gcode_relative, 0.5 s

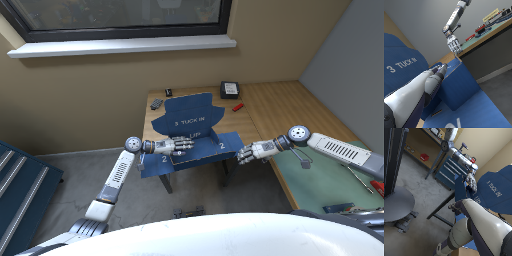R 359 -324 893, 1 13 -99, 5 99 13, 96, tips 15 -12 123, 21 106 124, 4 107 125, -13 107 122, -28 104 102. L 449 26 865, -1 -47 -88, -14 88 -46, 29, tips 53 -104 74, 27 -144 96, 5 -154 102, -18 -144 98, -40 -121 88. Base. Head -7 52. Camera 122 -9 1502, 61 -7 -79, -12 -99 0

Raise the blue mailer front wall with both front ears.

T1 G91 G1 X31.7 Y29.5 Z-0.2
T2 G91 G1 X0.0 Y0.0 Z0.0 A0.0 B0.0 C0.0 S29.3
T2 M100 (thumb) -3.6 -0.6 0.3
T2 M100 (little) 0.2 -1.9 -2.6
